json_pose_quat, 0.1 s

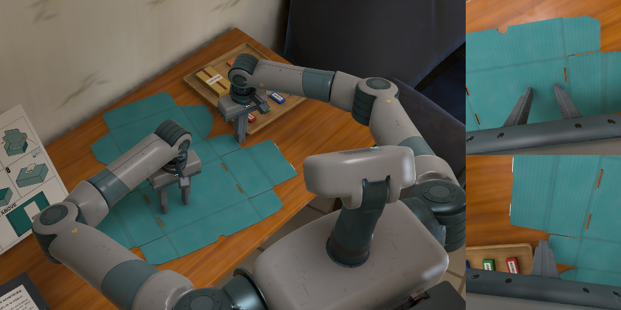R 717 -214 12, 0 -1 -100, 0 100 -1, 0. L 592 53 15, 0 0 -100, 0 100 0, 50. Base. Camera -324 468 1420, 54 -34 -77, -49 -87 5
{"right": {"position": [0.717, -0.214, 0.012], "rotation": [0.001, -0.001, 1.000, -0.006], "gripper": 0.000}, "left": {"position": [0.592, 0.053, 0.015], "rotation": [0.000, 0.000, 1.000, 0.000], "gripper": 0.050}, "base": [0.000, 0.000, 0.000]}

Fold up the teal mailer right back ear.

{"right": {"position": [0.717, -0.207, 0.015], "rotation": [0.000, -0.003, 1.000, -0.001]}, "left": {"position": [0.591, 0.052, 0.005], "rotation": [-0.002, -0.001, 1.000, -0.002]}}
